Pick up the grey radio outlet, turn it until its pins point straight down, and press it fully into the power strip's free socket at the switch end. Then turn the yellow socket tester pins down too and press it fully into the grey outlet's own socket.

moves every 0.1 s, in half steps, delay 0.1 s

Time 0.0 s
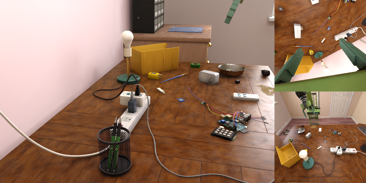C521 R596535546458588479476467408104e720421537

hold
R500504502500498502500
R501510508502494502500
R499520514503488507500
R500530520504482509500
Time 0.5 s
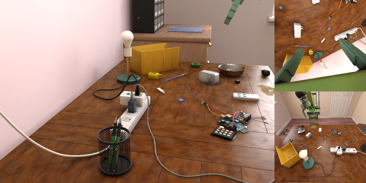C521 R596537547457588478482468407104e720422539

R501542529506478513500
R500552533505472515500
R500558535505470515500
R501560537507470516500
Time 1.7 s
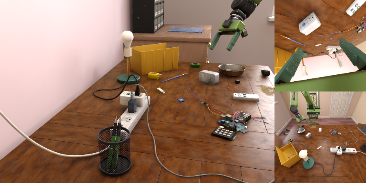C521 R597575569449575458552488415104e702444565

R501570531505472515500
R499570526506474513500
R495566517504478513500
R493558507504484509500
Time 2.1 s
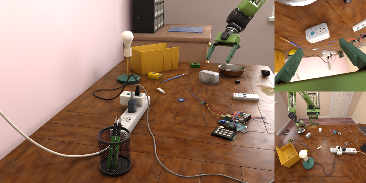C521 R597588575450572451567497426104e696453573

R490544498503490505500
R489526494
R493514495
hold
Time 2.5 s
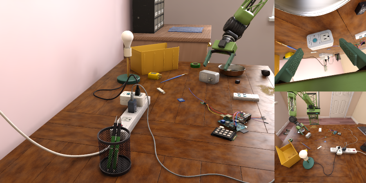C521 R595597574451571449572500430104e690461576

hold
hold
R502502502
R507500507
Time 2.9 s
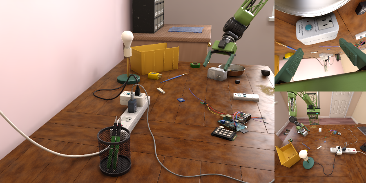C521 R595597574451571449572500430104e690461576

R516500513
R530498524500502500500
R541500534500504500500
R546500539500504500500
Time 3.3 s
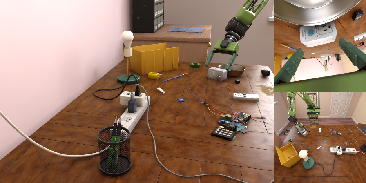C521 R601597579450571450571500429104e694459579

R544500538
R533500528500502500500
R521500518
R510500510
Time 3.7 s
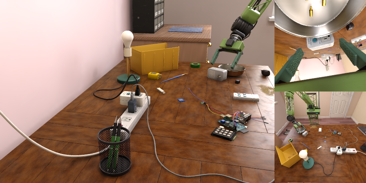C521 R608597586449571451569500428104e698458584

R504500503
hold
hold
R495506495
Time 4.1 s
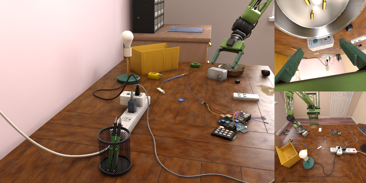C521 R608597586449571451569500428104e698458584

R488516490
R479528480
R474534475
R472538475
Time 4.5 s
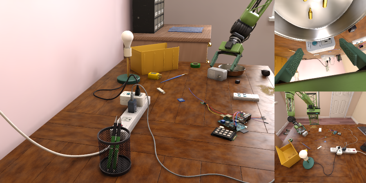C521 R605601583449571451570500428104e695460583

R474536477
R481526480
R488518488
hold
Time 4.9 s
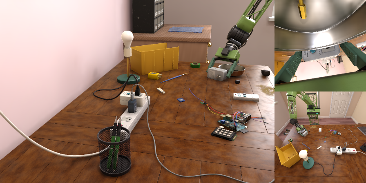C521 R600608578449571451569500428104e689467581

R498502500
R500498500500500500460
R500500500500500500460
R500500500500500500460
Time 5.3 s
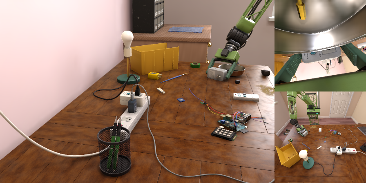C521 R600609578449571451569500428094e688467581

R500500500500500500460
R500500500500500500490
R500500500500500500490
R500500500500500500490
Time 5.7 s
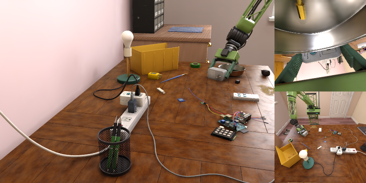C521 R600609578449571451569500428091e688467581

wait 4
R500490500
R500478500500500498500
R500470500503500492500
R500470500506500487500
R500476498512500480500
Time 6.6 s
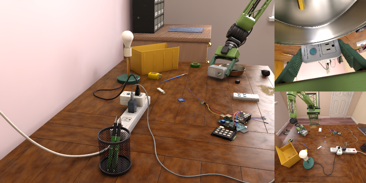C521 R600604578452573452569498428091e691463578

R500482498515500474500
R500490500518500471500
R502496502518500469500
R500498500518500467500
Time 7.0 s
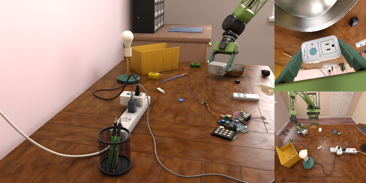C521 R600601578465585460569494428091e691459573

R500498500518500467500
R502498500518500467500
R504498503520500467500
R504500503520500467500
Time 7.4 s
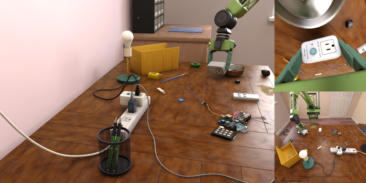C521 R600600578490596474566486426091e686461564

R502500500518500467500
R502498500518500467500
R504498501518500467500
R504500501518500467500
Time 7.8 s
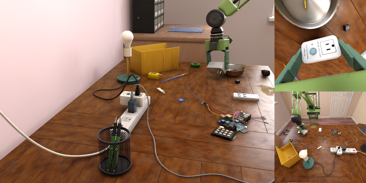C521 R601600579511598486563482424091e680466560

R502500500518500467500
R502500498518500467500
R502498498518500467500
R502498498518500467500
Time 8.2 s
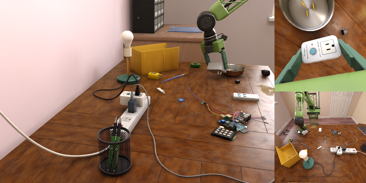C521 R601599579537593501557478421091e670479553

R502498500516500466500
R502498500516500466500
R500500500518500467500
R500504500515498472500
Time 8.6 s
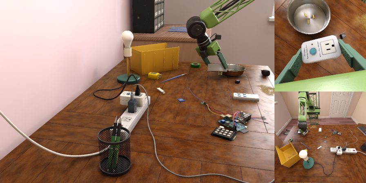C521 R602599579556582511552476418091e664489550

R500506500512498478500
R502506498509500485500
R500510498504500491500
hold
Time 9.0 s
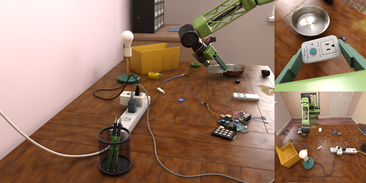C521 R602600579569570519548475416091e658502547

R500502502500500498500
hold
R500500500
R500500500
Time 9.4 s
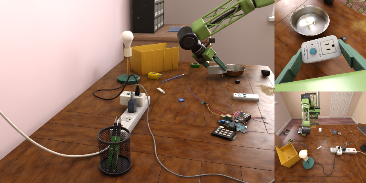C521 R602601579570568519547475416091e657503547

R502506500500498500500
R502514500
R502520500500496500500
R500524500500496500500
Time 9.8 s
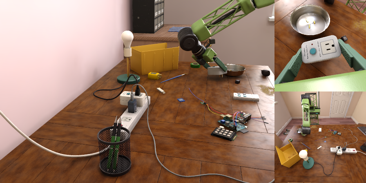C521 R602603579570568520548475416091e657504547

R500520500
R500512500500498500512
hold
R500502500
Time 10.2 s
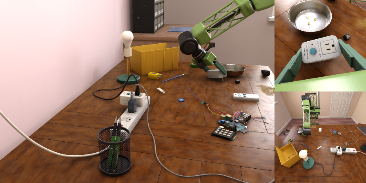C521 R602606579570568522550475417095e656505547

hold
hold
hold
R496488501
R491476502
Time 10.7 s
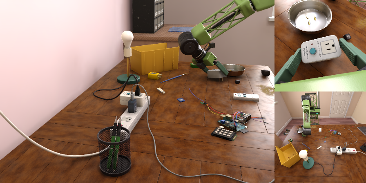C521 R602606579570568522550475417104e656505547

R489462504500496502500
R489456504500492502500
R492454501497486504500
R494464499495478505500
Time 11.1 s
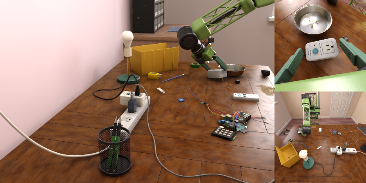C521 R600598580568569524554475420104e658500545

R501472496495470507500
R505482493494466509500
R507488493494466509500
R507486493492466509500
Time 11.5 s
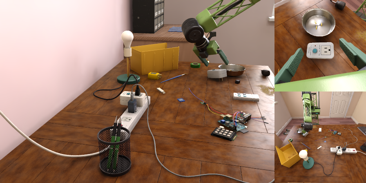C521 R600592579557574535572475435104e664486540

R505490493492466509500
R506488491494466509470
R506490491494464509500
R506490491492464509500
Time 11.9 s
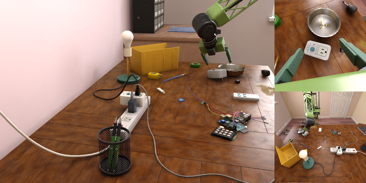C521 R601590577542579544588478457097e670473536

R506492491492466509500
R506494491492466509500
R506492489492466509500
R506492489492466509500
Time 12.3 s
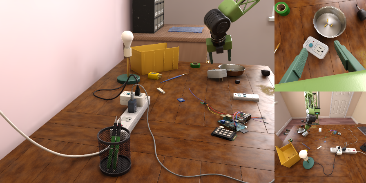C521 R603589576526583548596481480074e676464534

R504494489492466509500
R504496489494466509500
R504494487494466509500
R504496487492466509500
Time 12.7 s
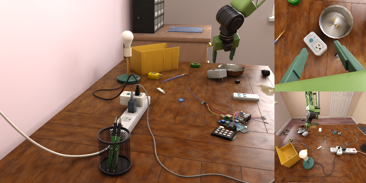C521 R604587573508587549599487506074e683454532

R506496487492466509500
R506498487492466509500
R504504489493468507500
R503512492495472507500
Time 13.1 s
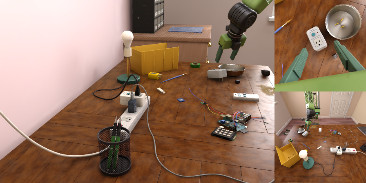C521 R605587570488590543594495535074e691445533

R500520498495478505500
R498524502495484503500
R495526505498492502500
R497520506
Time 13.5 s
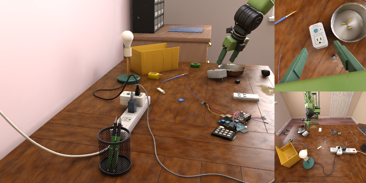C521 R605590570480590538588500548074e692445535

R497510504
hold
hold
R499510504500498500500
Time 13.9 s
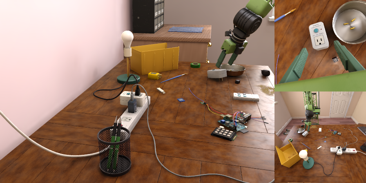C521 R604593570479590537587500549074e690447535

R494522509
R489536516500498500500
R488544520500498500500
R488546520500498500500
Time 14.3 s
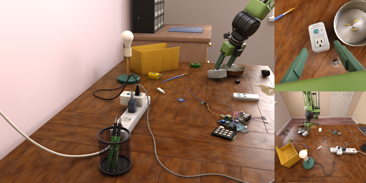C521 R603599573479590537587500550074e686452538

R489544518
R492534513
R494522509
hold
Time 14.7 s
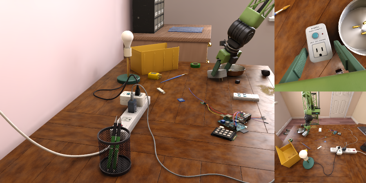C521 R601607576479590537586500551074e682458541

R500504502
R500500500500500500460
R500500500500500500460
R500500500500500500460
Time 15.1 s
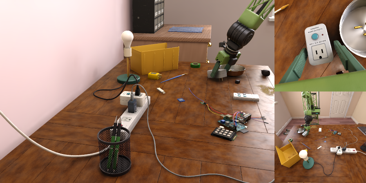C521 R600608577479590537586500551070e682458541

R500498500500500500460
R500500500500500500460
R500500500500500500490
R500500500500500500490
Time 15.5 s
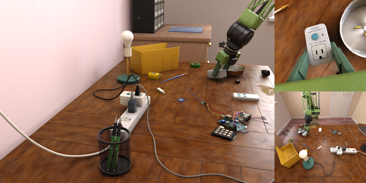C521 R600608577478590537586500551053e682458541

R500500500500500500490
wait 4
R500488500
R500472500
R500450500
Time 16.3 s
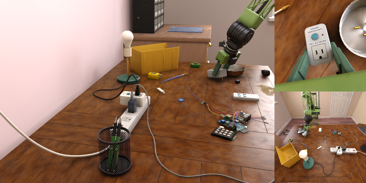C521 R600605577478590537586500551053e683456541

R500434500
R500424500
R500424500
R500444500
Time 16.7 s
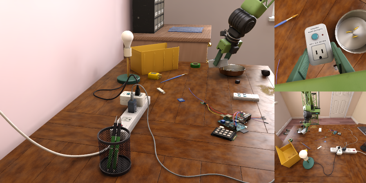C521 R600590577478590537586500551053e691447539

R500464500
R500484500
hold
hold
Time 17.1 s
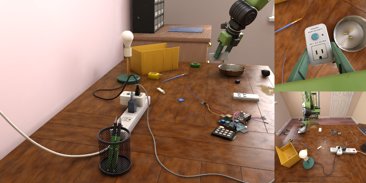C521 R601585576478590537586500551053e693445539

hold
hold
hold
B500506500
B500516500
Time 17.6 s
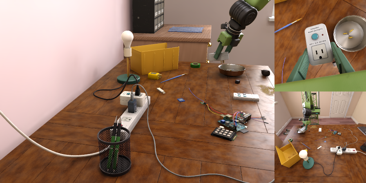C521 R601585576478590537586500551053e693445538

B500528500
B500539500
B500548500
B500554500
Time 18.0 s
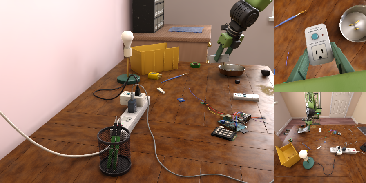C521 R596585561478590537586500551053e689445523

B500559500
B500561500
B500561501
B500558501
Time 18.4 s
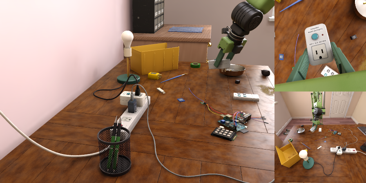C521 R589585535478590537586500551053e682445497

B500553500
B500546500
B500538500
B500528500
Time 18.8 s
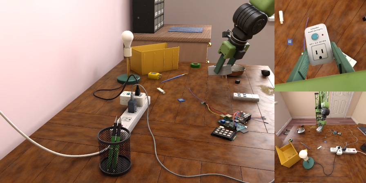C521 R584585515478590537586500551053e676445477

B501516500
hold
hold
hold
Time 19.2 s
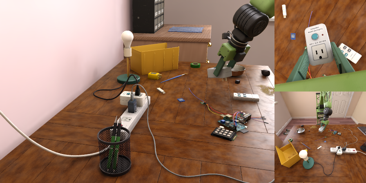C521 R583586511479590537586500551053e675445473

hold
hold
hold
R499490492500498500500
R499478482502496502500
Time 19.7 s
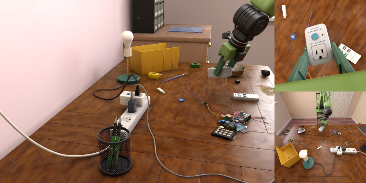C521 R583585511478590537586500551053e676444473

R496458467502492502500
R493444452504488503500
R485430438503484505500
R476426429505482505500
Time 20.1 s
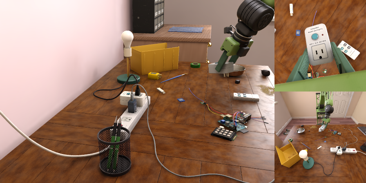C521 R582577504475590537583500556053e679440469

R465430423505480505500
R454438420505478507500
R441450424505478507500
R428462426505476507500
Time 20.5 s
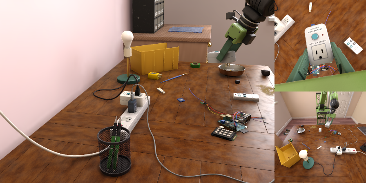C521 R573561486464587535572502569053e685434457

R417478430505478507500
R410486435505478507500
R405500442505478507500
R402512448505480507500
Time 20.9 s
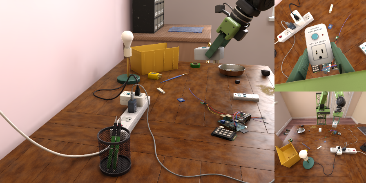C521 R555557471455584532560502580053e678440450

R399520453503482507500
R398526457503484507500
R397532463503484507500
R399538465503484507500
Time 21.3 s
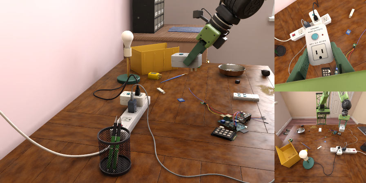C521 R533561461448581527549501587053e665455446

R400542470503486505500
R399544473503486505500
R399548475503488507500
R402550478503488507500
